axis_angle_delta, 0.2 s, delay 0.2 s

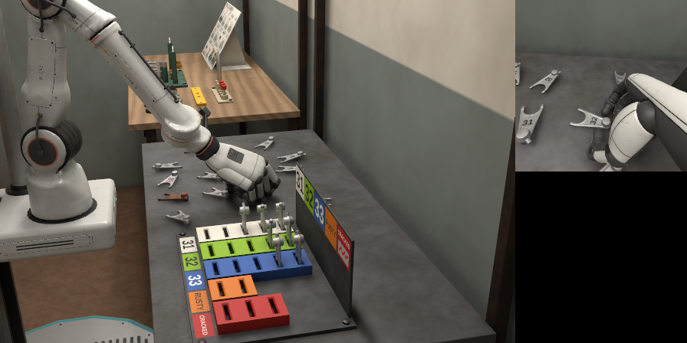R 547 -31 -2, 20 37 -91, 89 -45 1, 17, tips 24 39 154, 24 93 156, 9 62 105, -14 57 94, -31 55 84. Base. Camera 290 -1461 665, 17 91 -38, 98 -20 -2

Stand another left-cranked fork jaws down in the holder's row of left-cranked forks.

position: -0.1 0.1 -0.2; rotation: -0.41 0.78 0.47 0.1; gripper: 1.0; thumb: 0.0 0.4 0.0; index: 0.1 -0.7 0.0; middle: 0.0 0.0 0.0; ring: 0.0 0.0 0.0; little: 0.0 0.0 0.0
base: 0.0 0.0 0.0
